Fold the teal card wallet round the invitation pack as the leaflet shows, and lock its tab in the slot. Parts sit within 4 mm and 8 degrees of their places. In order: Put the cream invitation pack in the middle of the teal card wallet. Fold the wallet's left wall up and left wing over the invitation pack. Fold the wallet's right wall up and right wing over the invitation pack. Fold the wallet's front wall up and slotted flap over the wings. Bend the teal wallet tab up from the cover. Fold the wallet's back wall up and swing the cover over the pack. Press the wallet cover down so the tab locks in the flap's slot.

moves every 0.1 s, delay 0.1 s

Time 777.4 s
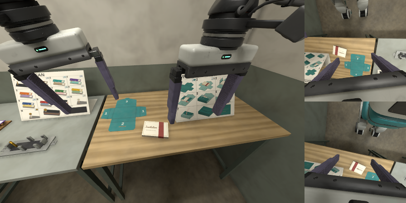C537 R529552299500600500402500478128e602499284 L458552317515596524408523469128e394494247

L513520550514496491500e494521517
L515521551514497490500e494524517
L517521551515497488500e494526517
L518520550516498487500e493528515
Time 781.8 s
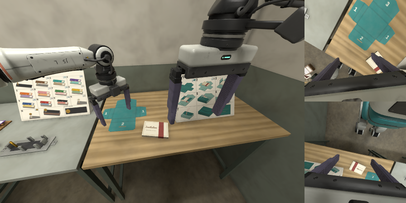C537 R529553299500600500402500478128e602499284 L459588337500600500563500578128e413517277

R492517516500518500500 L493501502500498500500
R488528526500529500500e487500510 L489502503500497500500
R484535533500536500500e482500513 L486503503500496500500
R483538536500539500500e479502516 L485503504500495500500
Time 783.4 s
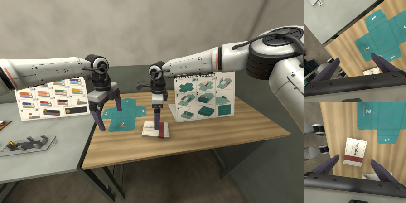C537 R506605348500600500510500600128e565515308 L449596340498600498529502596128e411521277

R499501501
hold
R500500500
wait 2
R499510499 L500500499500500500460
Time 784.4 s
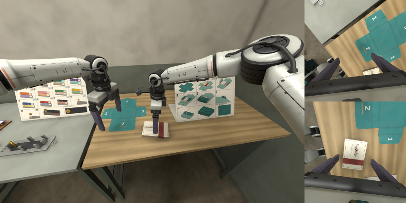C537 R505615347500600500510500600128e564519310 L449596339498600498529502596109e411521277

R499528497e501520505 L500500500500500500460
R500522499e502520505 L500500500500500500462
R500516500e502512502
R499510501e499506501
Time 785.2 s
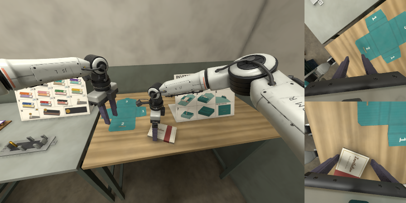C537 R505626346501600500509500600128e563527311 L449596339498600498529502596050e411521277

hold
R508500494500502500500
R516500490500504500500
R516500492500504501500 L500500500
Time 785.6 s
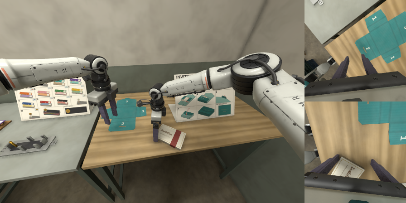C537 R509626344501600500512500599128e567526311 L449596339498600498529502596050e411521277

R510500494500503500500
R505500497500502500500e507502500
hold
hold
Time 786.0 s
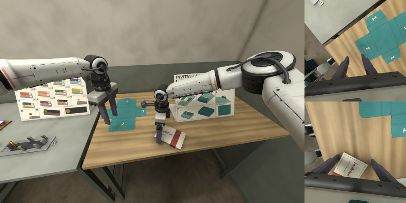C537 R511627342500600500515500599128e571526311 L449596339498600498529502596050e411521277

hold
R499500499500500500472
hold
R500500500
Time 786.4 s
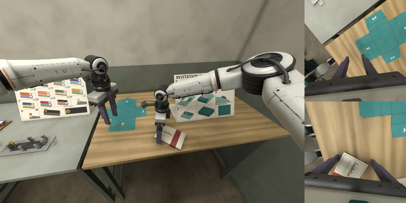C537 R511627342500600500515500599128e571526311 L449596339498600498529502596050e411521277

hold
hold
hold
R500499500
R500495500
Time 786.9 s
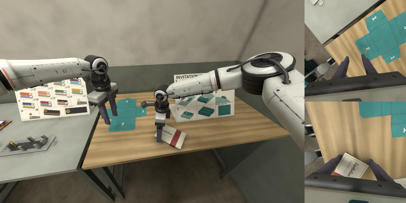C537 R511627342500600500515500599112e571526311 L449596339498600498529502596050e411521277

R500488500
R500478500
R500469497500501499500
R499462487499504499500
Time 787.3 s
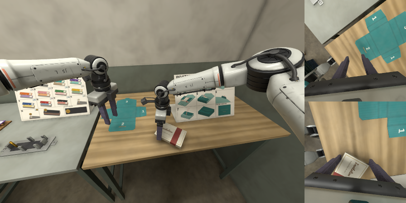C537 R511618342500600500516500599112e573522309 L449596339498600498529502596050e411521277

R497458479499507499500
R497462478500508500500
R499471482500506500500
R499479486499504499500e502485493
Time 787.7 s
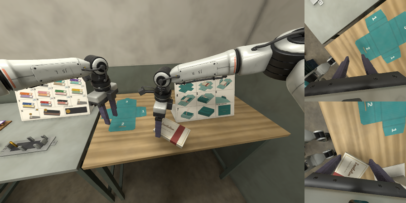C537 R510603333500600501526499597112e577512305 L449596339498600498529502596050e411521277

R499485490499503499500e499489495
R499490494e500494497
R500494497500501500500e500497498
Re499498499
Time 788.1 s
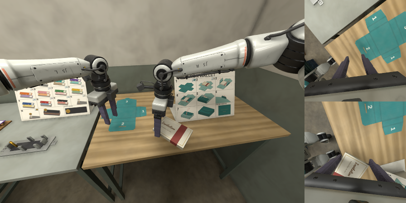C537 R510598330500600500529500596112e577508303 L449596339498600498529502596050e411521277

R500499500
R499499500499500499500
hold
hold
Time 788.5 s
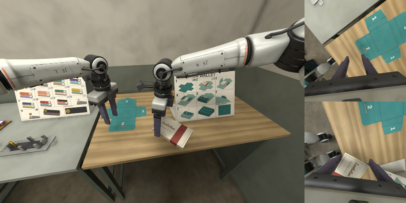C537 R510597330501600500529500596112e576508303 L449596339498600498529502596050e411521277

R501499500500500500500
hold
R500500500
R498503502500498500500
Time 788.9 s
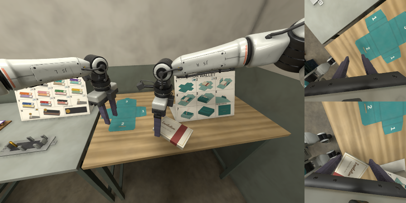C537 R510598330500600500529500596112e577508303 L449596339498600498529502596050e411521277

R496506505500496500500
R493509508500495499500
R491512510500493499500
R489515513500490500500
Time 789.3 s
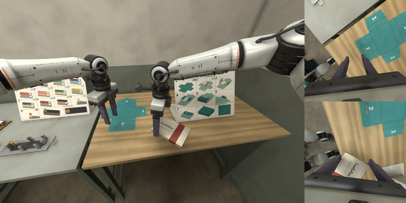C537 R507601334501600500522500598112e573511306 L449596339498600498529502596050e411521277

R488518516500489500500
R487520517500489500500
R487520516500488500500
R487520515500488500500
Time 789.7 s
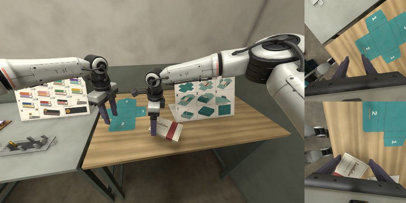C537 R502610341500600500504500600112e566519309 L449596339498600498529502596050e411521277

R488520514500490500500
R491523511500493500500
R495525507501495500500
R498521503
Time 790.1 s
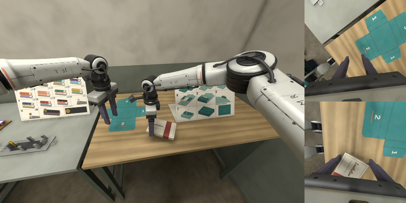C537 R498622346500600500491500600112e560527311 L449596339498600498529502596050e411521277

R499514501
R500509500
R501506500
R501504500
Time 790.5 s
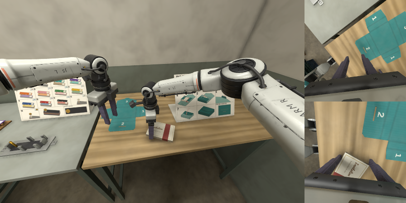C537 R497626346500600500492500600112e559530312 L449596339498600498529502596050e411521277

hold
R500500500
hold
R500500499
hold
R500500500500500500516
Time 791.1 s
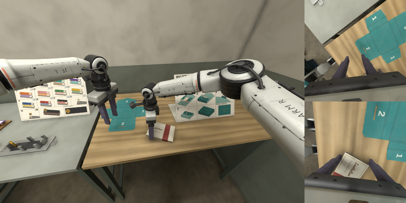C537 R497626346500600500492500600112e559530312 L449596339498600498529502596050e411521277

hold
hold
hold
hold
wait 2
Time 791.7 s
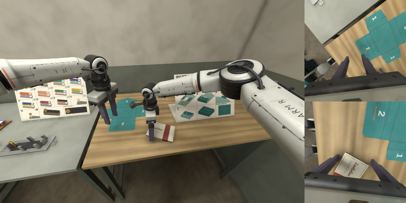C537 R497626346500600500492500600128e559531312 L449596339498600498529502596050e411521277

hold
R501500500500501500500
R501500500500506500500
R501500501500512500500e498495499
R502500501500516500500
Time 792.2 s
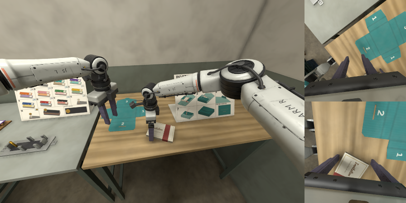C537 R498626346500600500498500600128e558530312 L449596339498600498529502596050e411521277

R504500500500518500500
R510500499500516500500
R515500498500513500500
R520500495500509500500
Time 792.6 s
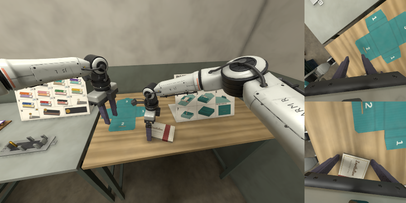C537 R501626346500600500522500597128e561528312 L449596339498600498529502596050e411521277

R523500493500505500500
R522500494
R518500495
R513500496499500500500
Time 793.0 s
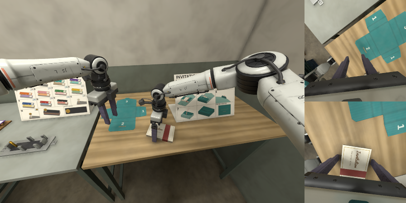C537 R511626343500600501529499596128e570525311 L449596339498600498529502596050e411521277

R508500497
R504500499
hold
hold
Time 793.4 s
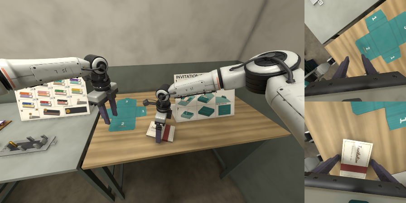C537 R513626342500600500529500596128e572525310 L449596339498600498529502596050e411521277

hold
R500500499500500500472
hold
hold
hold
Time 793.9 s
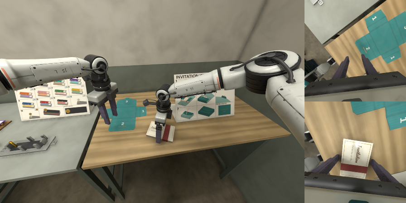C537 R513626342500600500529500596109e572525310 L449596339498600498529502596050e411521277

hold
hold
R500497500
R500491500
R499481501
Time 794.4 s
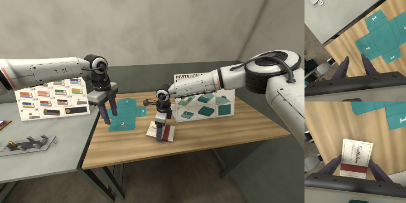C537 R513625342500600500529500596105e573524310 L449596339498600498529502596050e411521277

R497472501
R493467501
R488467501500501500500
R487472501
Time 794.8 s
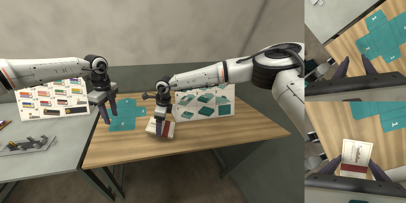C537 R510612343499600500530500596105e572519308 L449596339498600498529502596050e411521277

R489479501e490489498
R493485502
R496491501
R498495501
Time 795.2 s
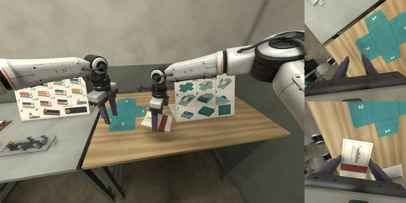C537 R507605343500600500530500595105e570515308 L449596339498600498529502596050e411521277

R499498500
R499499500
hold
hold
hold
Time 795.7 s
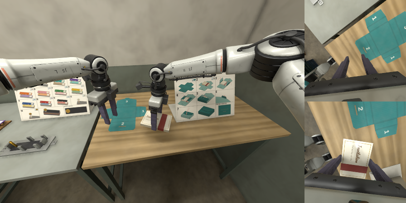C537 R506605343500600500530500595105e569515308 L449596339498600498529502596050e411521277

B504500500
B514500500
B529500499
B543500498
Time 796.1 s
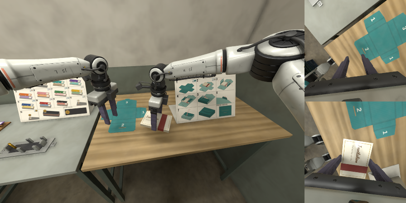C537 R506605343500600501530500595105e570515306 L449596340498600499529502596050e411521275

B552500498
B557500498
B558500498
B554500499
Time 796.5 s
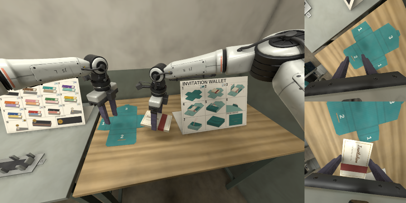C537 R507605343500600500530500595105e569515308 L449596339498600498529502596050e411521277

B545500499
B533500499
B519500499
B506500503
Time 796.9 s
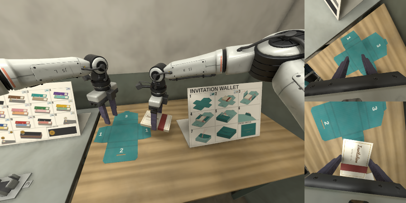C537 R507605343500600500530500595105e569515307 L449596339498600498529503596050e411521276

B499500514
B499500530
R498499500 L498500500 B502500545
B504500557
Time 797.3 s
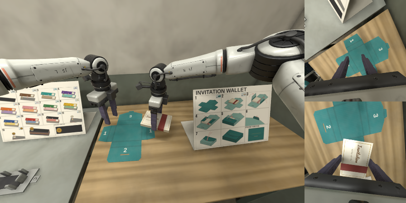C537 R506605343499600500530500595105e571515306 L449596339498600498529502596050e413521279

B505500565
L499500499 B505500568
R499499499 B504500567
L500500499 B504500562
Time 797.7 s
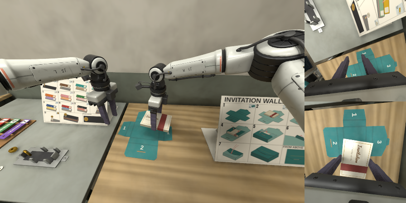C537 R506605343500600500530500595105e569515308 L448596339498600498529502596050e411521277

B503500553
R501499500 L501499500 B503500540
R502499500 B502500524
hold
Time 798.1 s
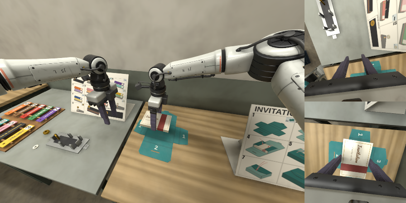C537 R506605343500600500530500595105e569515307 L449596339498600498529502596050e411521277

R502499500 L502500501
hold
hold
hold
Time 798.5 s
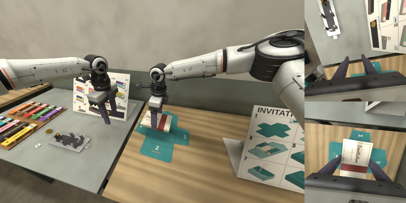C537 R507605343500600500530500595105e569515308 L449596339498600498529502596050e411521277

R509502498 L505502503
R521505495 L511504506
R533509492 L517507509
R535513490 L520509511500501500500
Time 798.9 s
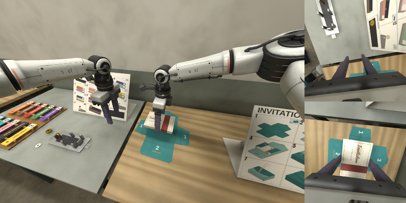C537 R517608341499600500530500595105e577515306 L454598342498600498529503596050e416523279

R513517496 L521510512
R490519505 L521510512
R485521511 L517509511
R492520512 L513507508
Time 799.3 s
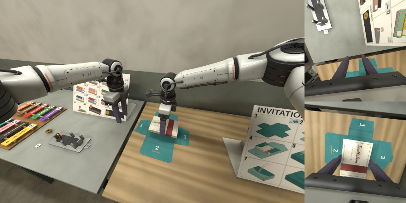C537 R515615342500600500530500595105e576520308 L462602347498600497530503595050e426527283

R499516508 L509503505
R500512502 L506502503
R500507500
R499503500
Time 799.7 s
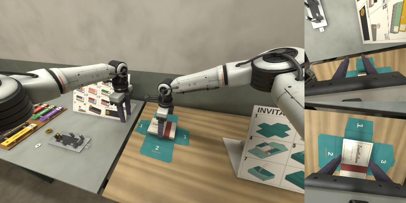C537 R515621344500600500530500595105e575523309 L464603348498600498530503595050e430529284

R500501500 L500500500
hold
hold
hold
R500504499
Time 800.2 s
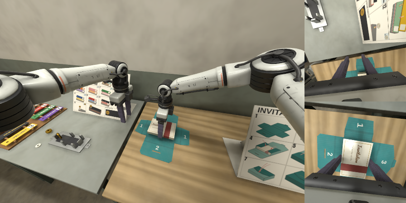C537 R515622344500600500530500595105e574524309 L464603348498600498530503595050e430529284

R500509499500501499500
R501509499
R500505500500500500500
R500502500
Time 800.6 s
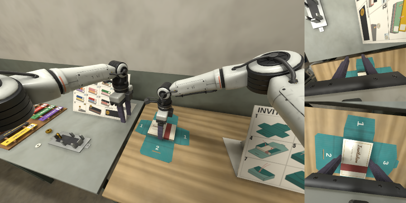C537 R515625344500600500530500595105e574525310 L464603348498600498530503595050e430529284

R500501500
R500501500
hold
hold
